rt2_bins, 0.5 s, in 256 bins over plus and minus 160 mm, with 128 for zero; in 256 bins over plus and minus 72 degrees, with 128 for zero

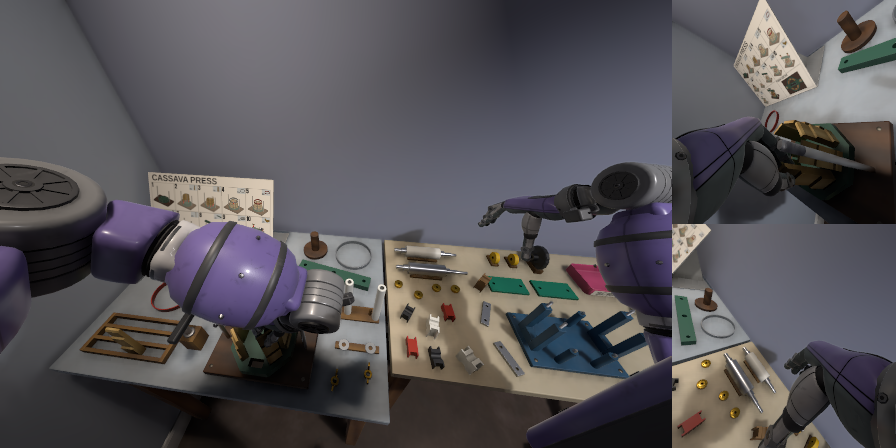R 387 -512 239, 0 0 -100, 100 0 0, 96, tips 15 -12 123, 21 106 124, 4 106 125, -13 107 122. L 370 54 137, -18 36 -92, -89 -45 0, 6, tips 15 -36 125, 24 -55 125, 6 -57 125, -10 -40 65. Base. Camera 139 -25 605, 73 -22 -65, -29 -96 0

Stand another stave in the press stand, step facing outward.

0 128 128 128 128 128 128 0 128 128 128 128 128 128 128 128 128 128 128 128 128 128 129 128 128 128 248 128 128 128 128 128 128 128 128 128 128 128 128 128 128 128
